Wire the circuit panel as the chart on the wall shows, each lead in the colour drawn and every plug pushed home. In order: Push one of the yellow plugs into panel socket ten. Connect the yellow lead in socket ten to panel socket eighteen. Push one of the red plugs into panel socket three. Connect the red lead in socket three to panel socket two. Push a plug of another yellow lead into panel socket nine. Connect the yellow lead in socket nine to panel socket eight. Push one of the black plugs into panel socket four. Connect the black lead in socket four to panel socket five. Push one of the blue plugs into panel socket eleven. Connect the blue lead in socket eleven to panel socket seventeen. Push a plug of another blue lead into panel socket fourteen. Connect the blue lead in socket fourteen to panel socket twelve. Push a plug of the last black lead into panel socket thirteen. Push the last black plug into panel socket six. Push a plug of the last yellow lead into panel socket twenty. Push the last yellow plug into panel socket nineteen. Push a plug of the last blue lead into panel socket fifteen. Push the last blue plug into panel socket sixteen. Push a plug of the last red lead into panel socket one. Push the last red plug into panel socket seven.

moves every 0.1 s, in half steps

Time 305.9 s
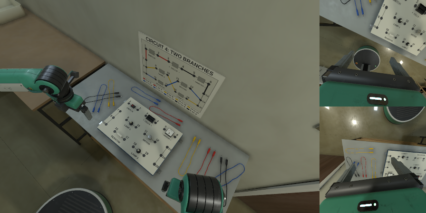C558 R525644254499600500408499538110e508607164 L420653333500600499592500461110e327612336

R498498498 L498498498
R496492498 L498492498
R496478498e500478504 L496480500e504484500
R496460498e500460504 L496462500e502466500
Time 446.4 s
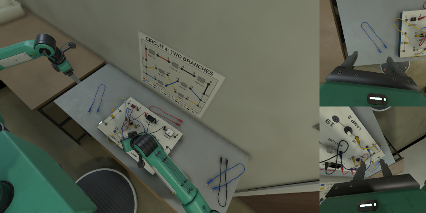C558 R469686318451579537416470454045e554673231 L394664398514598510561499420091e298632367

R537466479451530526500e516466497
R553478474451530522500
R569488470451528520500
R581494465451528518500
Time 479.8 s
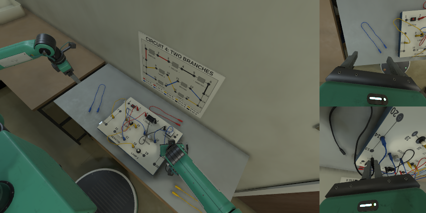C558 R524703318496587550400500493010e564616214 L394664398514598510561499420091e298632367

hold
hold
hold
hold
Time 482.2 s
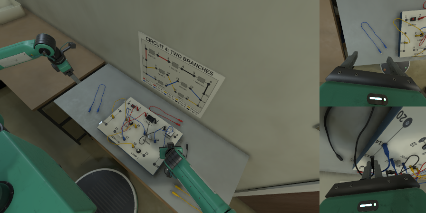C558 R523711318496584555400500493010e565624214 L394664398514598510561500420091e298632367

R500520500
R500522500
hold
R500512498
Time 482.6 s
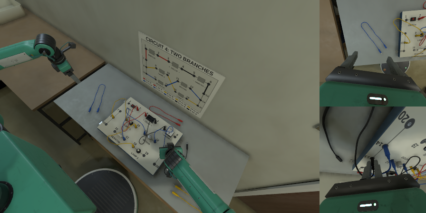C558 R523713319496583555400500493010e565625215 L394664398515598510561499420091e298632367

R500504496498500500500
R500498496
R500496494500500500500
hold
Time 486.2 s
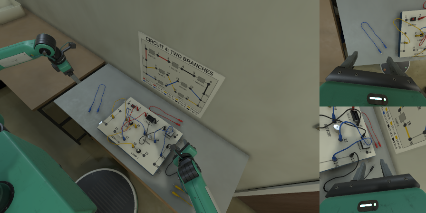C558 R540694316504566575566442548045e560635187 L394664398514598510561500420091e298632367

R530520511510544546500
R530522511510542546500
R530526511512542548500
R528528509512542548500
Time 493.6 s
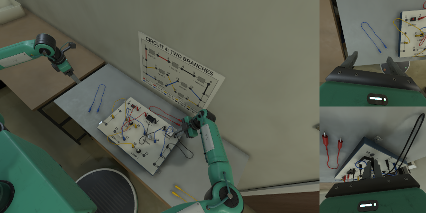C558 R536709335442581491518502402009e558642250 L394664398514598510561499420091e298632367

R502504498
R502504498
L500498498
hold
hold
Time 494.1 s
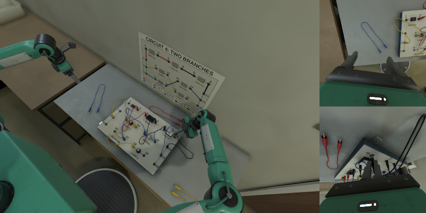C558 R536710335441580491518501402009e558642250 L394664398514598510561499420091e298632367

R500508498500500502500
R500516498500500504500
R500518498
R498518498
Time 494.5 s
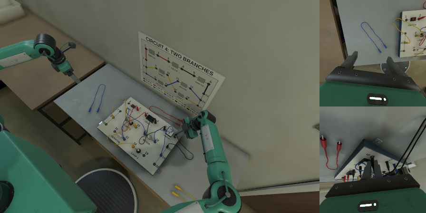C558 R536711335439579490518502402009e558644251 L393664398514598510561499420091e298632367

R498520498
R496522498502500496500
hold
hold
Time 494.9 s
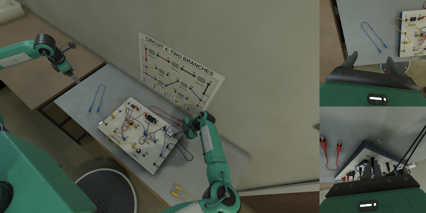C558 R536713335440579491518502402009e558644251 L393664398515598510561499420091e298632367

R498506498500500500500
R500498498500500502500
R500496498
hold
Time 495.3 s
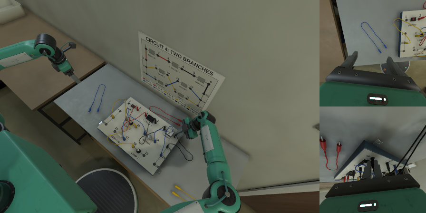C558 R536713335439579491518502402009e558644251 L394664398514598510561499420091e298632367

R500496498500500500500
hold
hold
R500496498500500500513
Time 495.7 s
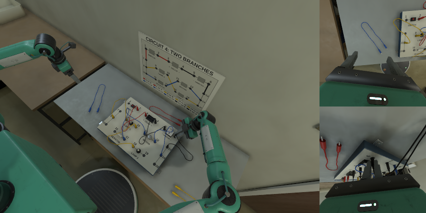C558 R536713335439579490518502402009e558644251 L394664398514598510561499420091e298632367

R502498498
hold
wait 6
R500498496
hold
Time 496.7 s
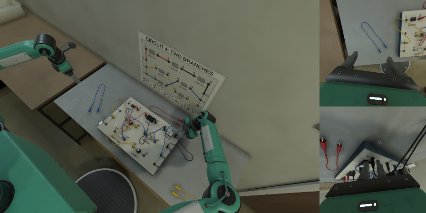C558 R536712335439579490518502402022e558644251 L394664398514598510561499420091e298632367

R500498496
hold
hold
R516476499
R532450503502498500500
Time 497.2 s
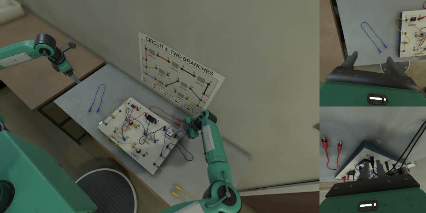C558 R538709335439579490518502402022e558644251 L394664398514598510561499420091e298632367

R542426507510492502500
R542418507520484503500
R528430503532474507500
R514450502542464509523
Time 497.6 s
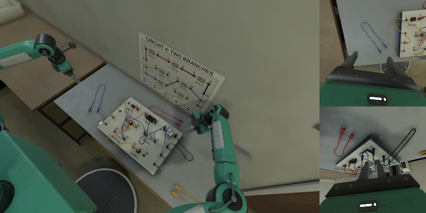C558 R546695337438578496532520407024e559638249 L394664398514598510561499420091e298632367

R504466496548460506500
R500474490548460504500e509502470
R497480480550458504500e511504462
R497484474550458504500
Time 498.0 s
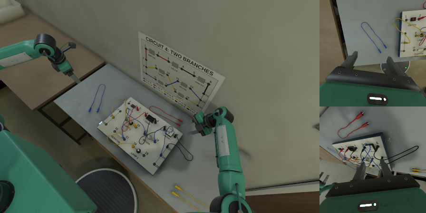C558 R546690334435576504555551434045e561639242 L394664398514598510561499420091e298632367

R495490466550460502500
R493492458550462500500
R492498450552462500500
R492502444552462498500
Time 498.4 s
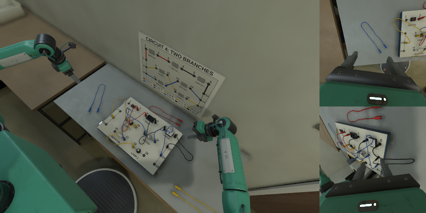C558 R545689326433573514569568474045e563642228 L394664398514598510561499420091e298632367

R490506436550464496500
R488508430550464494500
R487512424550464494500
R487514418550466494500
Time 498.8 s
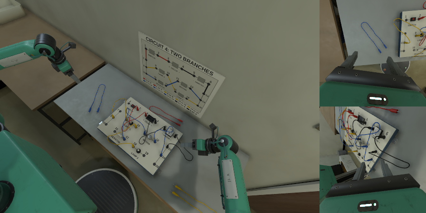C558 R542691311432570523573566518045e563646209 L394664398514598510561499420091e298632367

R485518416548468492500
R485520414548468490500
R485522414550468488500
R485524414550468488500
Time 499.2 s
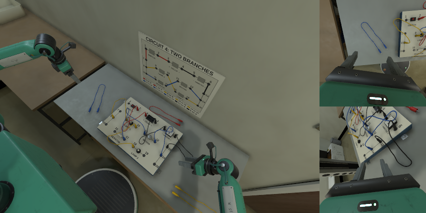C558 R539696293432566532570546555045e559646187 L394664398514598510561499420091e298632367

R487526418550468486500
R487530422550468484500
R487536424548470484500
R488540426546472484500
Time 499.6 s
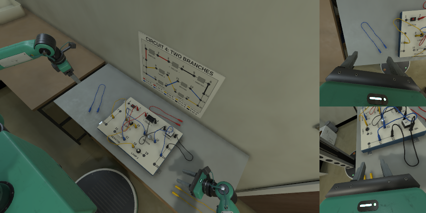C558 R537703277431561540558514580045e553642171 L394664398514598510561500420091e298632367

R490542436536480489500
R492540450522488493500
R495526472
R498508490502498498500
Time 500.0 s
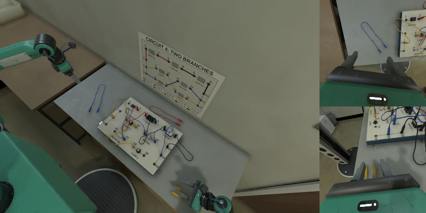C558 R536710269431558543553500585045e549638164 L394664398514598510561500420091e298632367

R498500498
hold
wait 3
R498498502
hold
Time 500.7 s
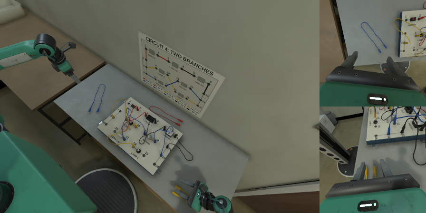C558 R536710269431559543553500585045e549638164 L394664398514598510561500420091e298632367

hold
hold
R504512494500500500480
R508528492
R508540492
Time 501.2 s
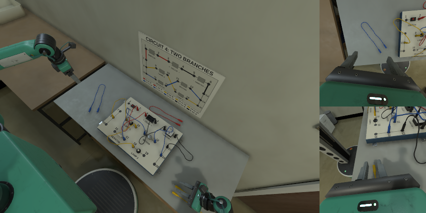C558 R537713268431559543553500585025e550639165 L394664398514598510561500420091e298632367

R506544492
R504538492
R502528496
R500520498
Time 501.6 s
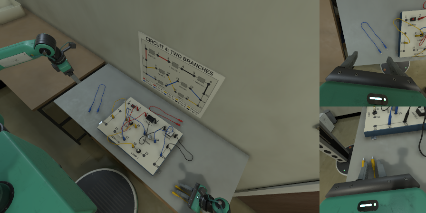C558 R538721267431559543553500585025e550642166 L394664398514598510561500420091e298632367

R498514498
R498508498
hold
R500504500498500500475
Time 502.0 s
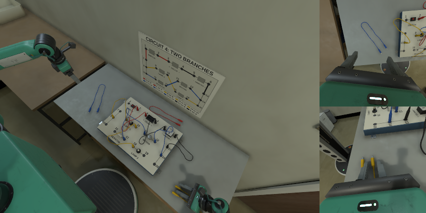C558 R538722267431558543553499585025e551643167 L393664398514598510561500420091e298632367

hold
hold
hold
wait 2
R494472498500500500500
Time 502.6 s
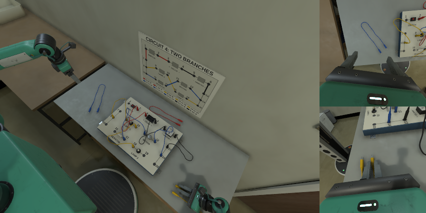C558 R538722268431558543553500585010e551643167 L394664398514598510561500420091e298632367

R492440502498500500500
R486412512486506504500
R479410519470514509500
R475422523458522511500
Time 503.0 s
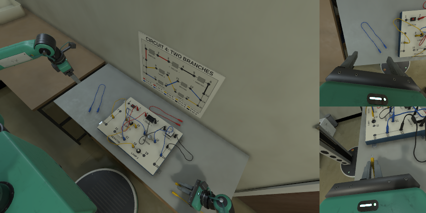C558 R535707270431561540557510582010e550639165 L394664398514598510561500420091e298632367

R475440523452526514500
R475454521448528514500
R473460523446528514500e519506533
R471468523446530512500
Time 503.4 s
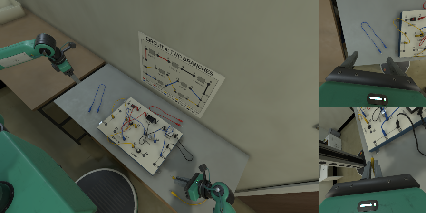C558 R530697274432567529568543559010e552639169 L394664398514598510561500420091e298632367

R471472525446532508500
R469478525446534506500
R469482525446534506500
R467486527446534504500
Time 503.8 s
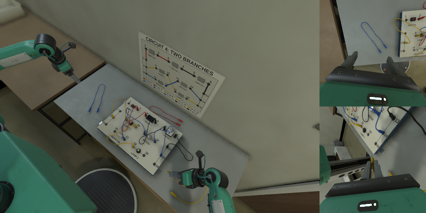C558 R524692280433572518574564521010e556641178 L394664398514598510561500420091e298632367

R465490527446536502500
R467494527446536498500
R467496525446538498500
R469498523448538496500
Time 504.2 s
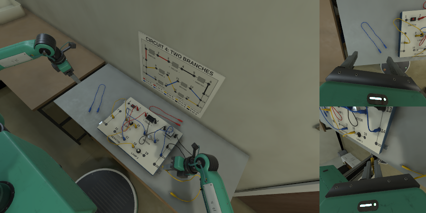C558 R517691286436577505574563476010e560644190 L394664398514598510561500420091e298632367

R471500521450538494500
R475504519450538492500
R475506519450538490500
R477510517450540488500e508496566
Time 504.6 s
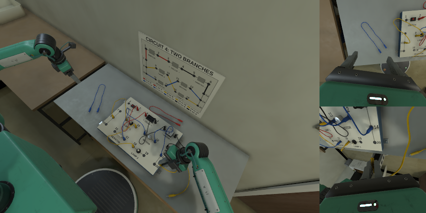C558 R511692291440579493564543436010e563645203 L394664398514598510561500420091e298632367

R478514515451540486500e506492564
R480522513453540484500
R480530511455538483500
R486542508468528487500
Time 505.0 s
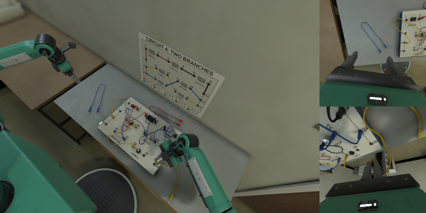C558 R507696294445581481544510411010e564644215 L394664398514598510561500420091e298632367

R490546504482516491500
R496530500
hold
R500500498500500500500
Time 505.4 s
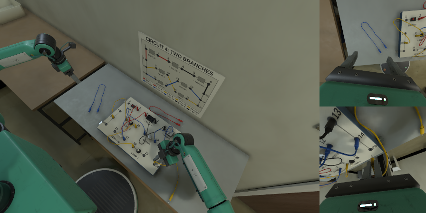C558 R506703295446582478538500408010e563646219 L394664398514598510561499420091e298632367

hold
hold
hold
hold
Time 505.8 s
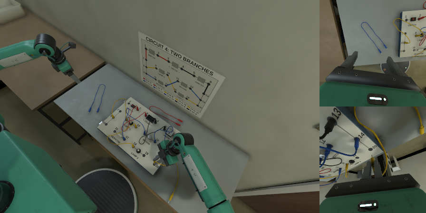C558 R506703295446581478538500408010e563646219 L394664398514598510561499420091e298632367

hold
hold
hold
hold
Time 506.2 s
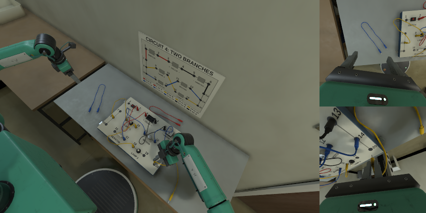C558 R505703295446581478538500408010e563646219 L394664398514598510561499420091e298632367

hold
hold
hold
hold
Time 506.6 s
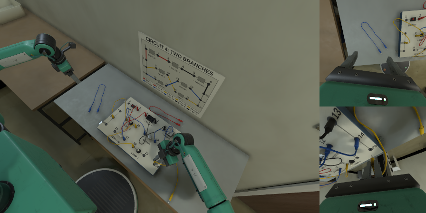C558 R505703295446581478538500408010e563646219 L394664398514598510561499420091e298632367

R504510502500500502500
R508522504500500504500
R506526502
R502520500
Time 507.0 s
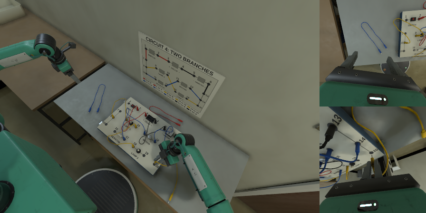C558 R507707296445580478538501408010e563648219 L394664398514598510561499420091e298632367

R496512498
R494508496
R492506496
R492504496
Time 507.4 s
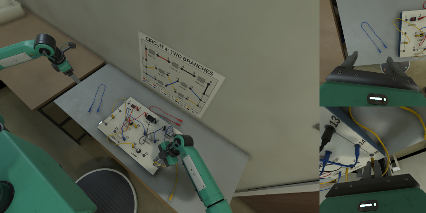C558 R506709295445580478538501408010e563649220 L394664398514598510561499420091e298632367

R496504496
R500504498
R502506498
hold
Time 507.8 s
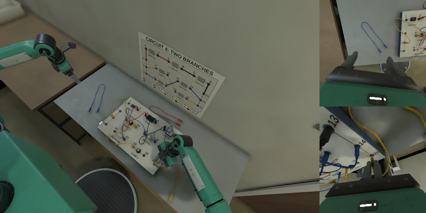C558 R505710295445580478538501408010e563650220 L394664398514598510561499420091e298632367

hold
hold
R500508498500502502500
R500514498500502504500
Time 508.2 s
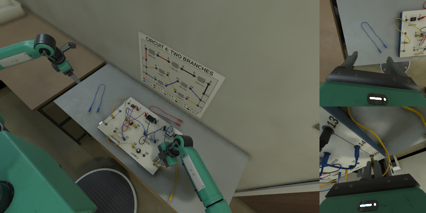C558 R505711295444580478538501407010e563650220 L394664398514598510561499420091e298632367

R500518498500500504500
R498518498
R496520498502500498500
R496520496502500496500
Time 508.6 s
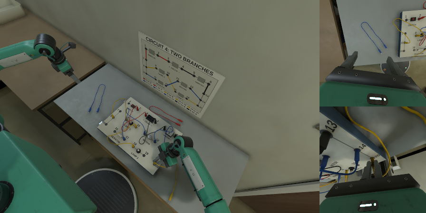C558 R505713295443579478538501408010e563651220 L394664398514598510561499420091e298632367

hold
R498512496
R498504498500500500500
R500496498500500502500
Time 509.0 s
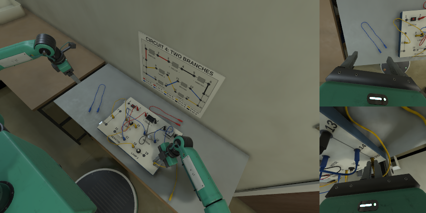C558 R505713295443579477538501408010e563651220 L394664398514598510561499420091e298632367

hold
R500494498
hold
hold
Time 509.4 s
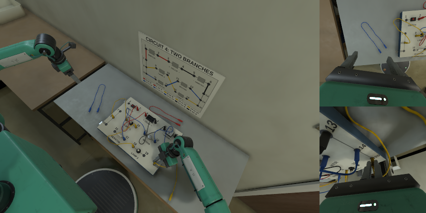C558 R505713295443579478538502408010e563651220 L394664398514598510561499420091e298632367

R500496498500500500512
hold
R502498498
hold
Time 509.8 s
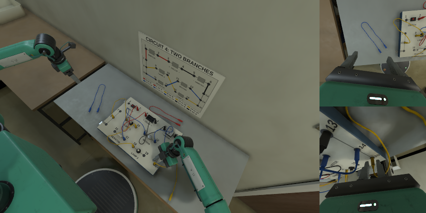C558 R506712295443579478538502408022e563651220 L393664398514598510561499420091e298632367

hold
hold
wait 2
R514476504
R530450509502500502500
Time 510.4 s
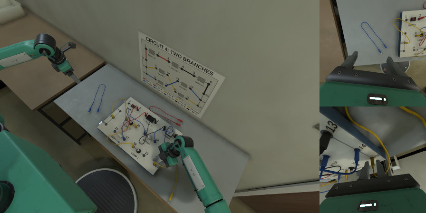C558 R507711296442579477538501408022e563651219 L394664398514598510561499420091e298632367

R541426515508492504500
R539420515516482507500
R526432511528470513500
R514450506539462519523
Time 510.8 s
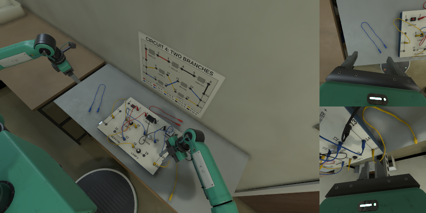C558 R514696299441578480549515414022e564646218 L394664398514598510561499420091e298632367

R506466500543458521500e500500488
R504472496545456519500e499502484
R506478492545456517500e499504480
R508482486545458517500
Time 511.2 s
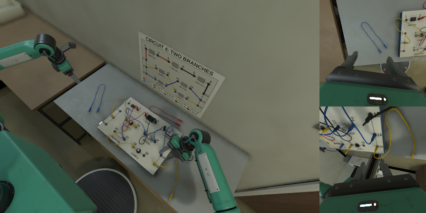C558 R516690299436576485568546443045e564646214 L394664398514598510561499420091e298632367

R511486482547458516500
R513490478549458516500
R517492475549460514500
R519494471548460512500
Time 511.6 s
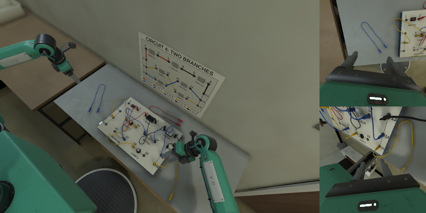C558 R519688295432572491573567484045e563648206 L394664398514598510561499420091e298632367

R521498467548460512500
R523502463548460512500
R527504457548460510500
R528506453550462508500
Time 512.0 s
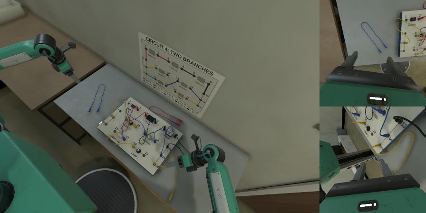C558 R524688287428569497565570529045e561649196 L394664398514598510561499420091e298632367

R528510451552462508500
R530510449552462508500
R530512451550464508500
R532512451552464506500
